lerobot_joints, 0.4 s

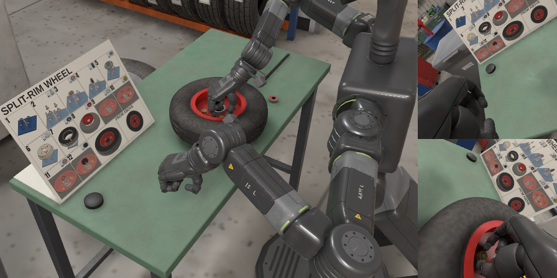R joints 110 24 -107 118 -119 56 -109, 425 28 83, 0 0 -100, 82 58 0, 9, tips 15 30 124, 15 63 125, 6 44 74, -10 40 66, -21 39 60. L joints 101 100 -79 126 82 -71 28, 372 422 169, 0 0 -100, -100 0 0, 9, tips 18 -30 106, 18 -65 108, 6 -43 74, -10 -40 66, -22 -39 59. Torso joints 248. Base. Camera 42 1039 940, 29 -69 -66, -92 -39 0
{"right_j1.pos": 109.7, "right_j2.pos": 23.8, "right_j3.pos": -107.5, "right_j4.pos": 117.7, "right_j5.pos": -119.1, "right_j6.pos": 56.4, "right_j7.pos": -108.6, "right_grip.pos": 9, "right_thumb_x.pos": 14.9, "right_thumb_y.pos": 29.5, "right_thumb_z.pos": 124.3, "right_index_x.pos": 15.5, "right_index_y.pos": 62.7, "right_index_z.pos": 125.2, "right_middle_x.pos": 6.3, "right_middle_y.pos": 43.7, "right_middle_z.pos": 74.2, "right_ring_x.pos": -9.8, "right_ring_y.pos": 40.1, "right_ring_z.pos": 66.1, "right_little_x.pos": -21.3, "right_little_y.pos": 39.3, "right_little_z.pos": 59.9, "left_j1.pos": 101.2, "left_j2.pos": 99.6, "left_j3.pos": -79.2, "left_j4.pos": 125.5, "left_j5.pos": 82.4, "left_j6.pos": -71.3, "left_j7.pos": 27.6, "left_grip.pos": 10, "left_thumb_x.pos": 17.6, "left_thumb_y.pos": -29.5, "left_thumb_z.pos": 106.2, "left_index_x.pos": 17.9, "left_index_y.pos": -64.6, "left_index_z.pos": 107.7, "left_middle_x.pos": 6.4, "left_middle_y.pos": -43.3, "left_middle_z.pos": 74.0, "left_ring_x.pos": -9.8, "left_ring_y.pos": -40.4, "left_ring_z.pos": 66.2, "left_little_x.pos": -21.5, "left_little_y.pos": -38.8, "left_little_z.pos": 59.4, "t1.pos": 248.0, "forward.pos": 0.0, "left.pos": 0.0, "turn_left.pos": 0.0}

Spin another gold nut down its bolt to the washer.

{"right_j1.pos": 110.1, "right_j2.pos": 24.3, "right_j3.pos": -107.3, "right_j4.pos": 117.7, "right_j5.pos": -118.4, "right_j6.pos": 56.3, "right_j7.pos": -109.2, "right_grip.pos": 5, "right_thumb_x.pos": 17.2, "right_thumb_y.pos": 33.0, "right_thumb_z.pos": 123.7, "right_index_x.pos": 15.3, "right_index_y.pos": 63.2, "right_index_z.pos": 125.2, "right_middle_x.pos": 6.8, "right_middle_y.pos": 43.8, "right_middle_z.pos": 74.0, "right_ring_x.pos": -9.9, "right_ring_y.pos": 40.2, "right_ring_z.pos": 66.0, "right_little_x.pos": -21.1, "right_little_y.pos": 38.8, "right_little_z.pos": 59.5, "left_j1.pos": 101.2, "left_j2.pos": 99.6, "left_j3.pos": -79.2, "left_j4.pos": 125.5, "left_j5.pos": 82.4, "left_j6.pos": -71.4, "left_j7.pos": 27.6, "left_grip.pos": 10, "left_thumb_x.pos": 17.5, "left_thumb_y.pos": -29.9, "left_thumb_z.pos": 106.3, "left_index_x.pos": 17.9, "left_index_y.pos": -63.7, "left_index_z.pos": 107.7, "left_middle_x.pos": 6.4, "left_middle_y.pos": -43.3, "left_middle_z.pos": 74.2, "left_ring_x.pos": -9.9, "left_ring_y.pos": -40.3, "left_ring_z.pos": 65.6, "left_little_x.pos": -21.5, "left_little_y.pos": -39.0, "left_little_z.pos": 58.7, "t1.pos": 248.0, "forward.pos": -0.1, "left.pos": -0.1, "turn_left.pos": 0.0}
